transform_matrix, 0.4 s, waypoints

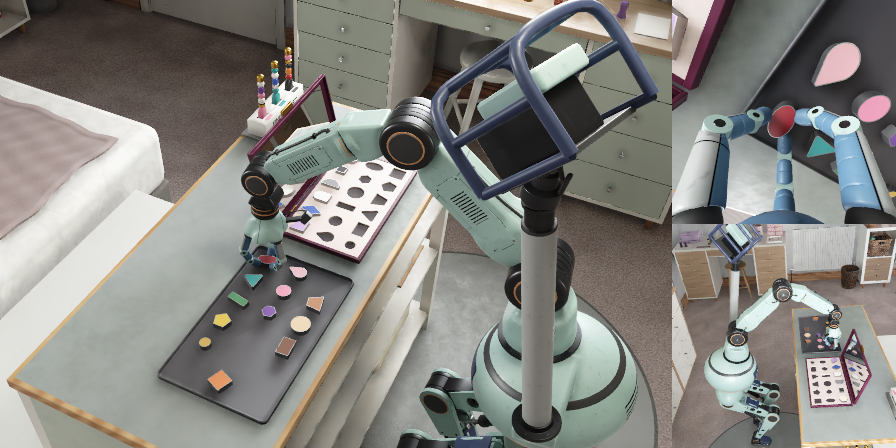R 537 59 23, 1 0 -100, -15 99 0, 28, tips 0 -24 146, 18 11 145, -18 12 145. Base. Camera -97 1076 1272, 30 -66 -69, -90 -44 2
matrix: -0.988 -0.153 0.011 0.537 -0.153 0.988 0.000 0.059 -0.011 -0.001 -1.000 0.023; gripper: 0.028; thumb: 0.000 -0.024 0.146; index: 0.018 0.011 0.145; middle: -0.018 0.012 0.145
base: 0.000 0.000 0.000

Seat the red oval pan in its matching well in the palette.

matrix: -0.989 -0.144 0.012 0.534 -0.144 0.990 0.000 0.045 -0.012 -0.001 -1.000 0.050; gripper: 0.013; thumb: 0.000 -0.014 0.143; index: 0.012 0.005 0.142; middle: -0.011 0.004 0.141
